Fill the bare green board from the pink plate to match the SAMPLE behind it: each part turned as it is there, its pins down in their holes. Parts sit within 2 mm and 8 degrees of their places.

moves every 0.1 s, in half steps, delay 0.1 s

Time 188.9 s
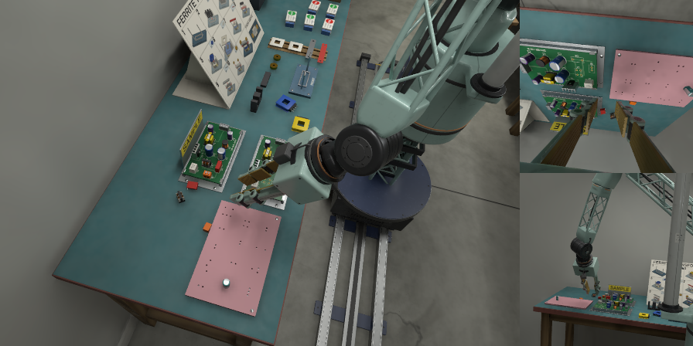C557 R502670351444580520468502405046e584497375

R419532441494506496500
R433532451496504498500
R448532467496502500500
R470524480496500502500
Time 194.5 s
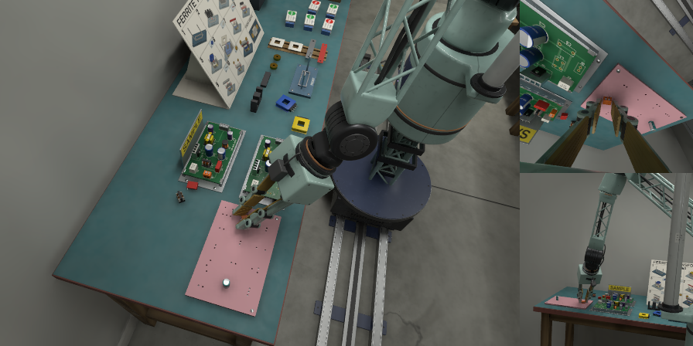C557 R505682340446583487524500403026e576500379

R504464502496500512500
R508474504494500524500
R512486504492500534500
R514496504491500538500
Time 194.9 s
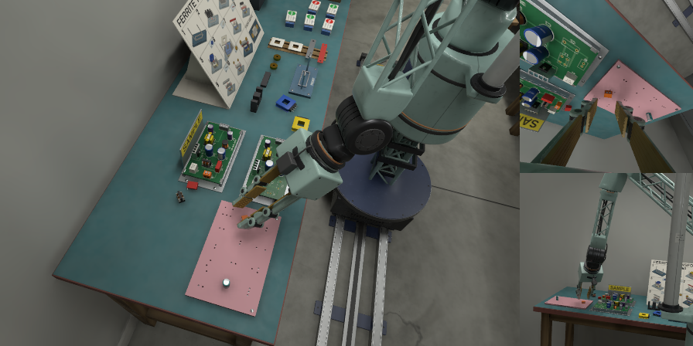C557 R506676341438577484525500403046e580497379

R514504502491500540500
R512506502491502542500
R514508502491502542500
R512510502491500542500
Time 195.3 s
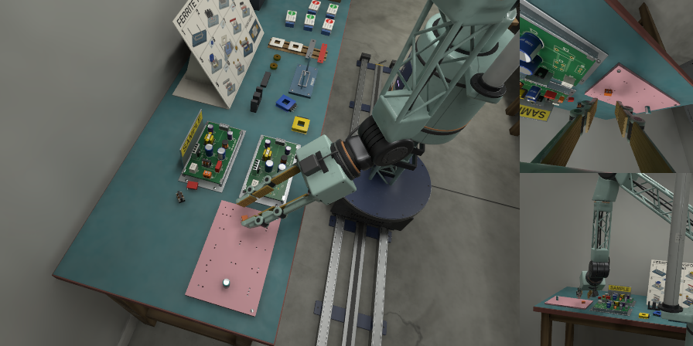C557 R508676341421557479525499403046e581508368

R512510502493500536500
R508510502494500528500
R506508502496502520500
R502508502498502514500
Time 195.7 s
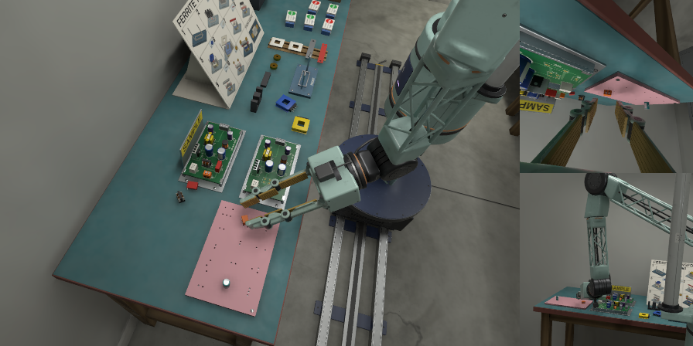C557 R511677342411539477525500403046e581525356

R502506500
hold
R500502500
hold
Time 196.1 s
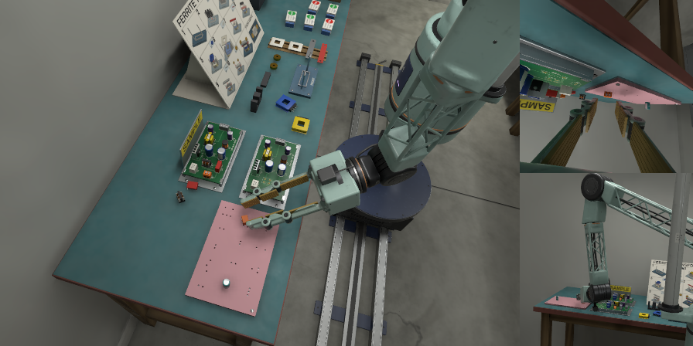C557 R511679342409535477525500403046e582532352

hold
R500508500498500500492
R500516500
R500520500
R500516500
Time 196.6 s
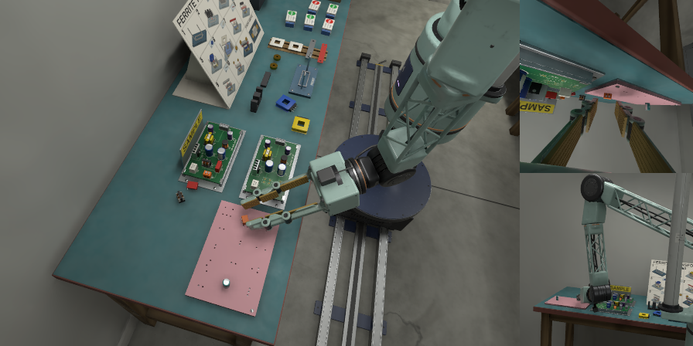C557 R511680342409534477524500403040e581534352

R500512500
R500510500
hold
hold
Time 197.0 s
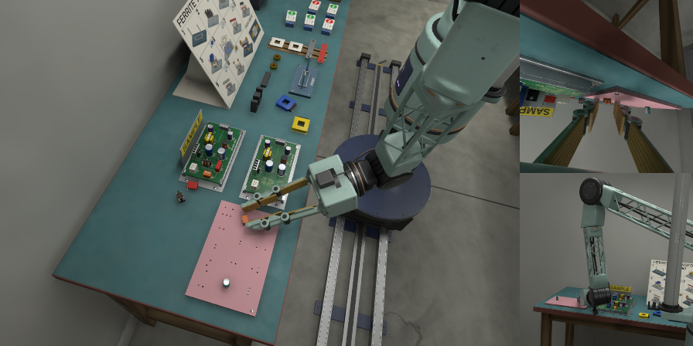C557 R511683342409534477524500403038e580537350

R500500500500500500462
hold
hold
hold
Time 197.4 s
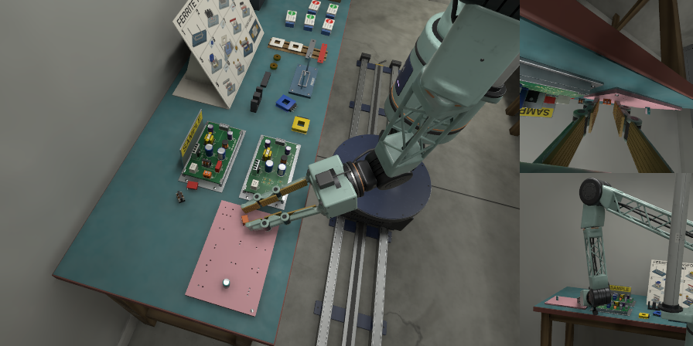C557 R511683342409534477524500403032e580537350

hold
hold
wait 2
R500484500500502500500
R502472502498504496500
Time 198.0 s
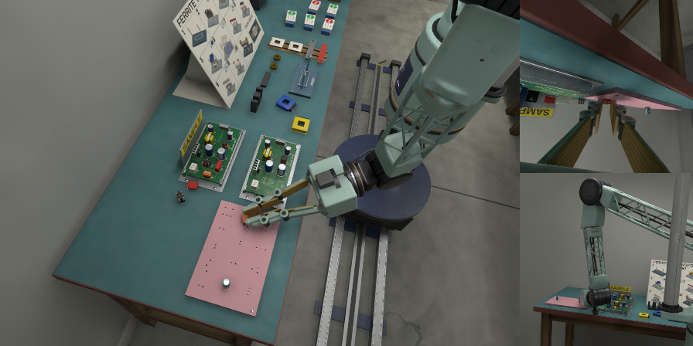C557 R511683342409534477524500403019e580537350

R506468506492514486500
R508476512486522478500
R512484512484526474500
R512488512484528474500
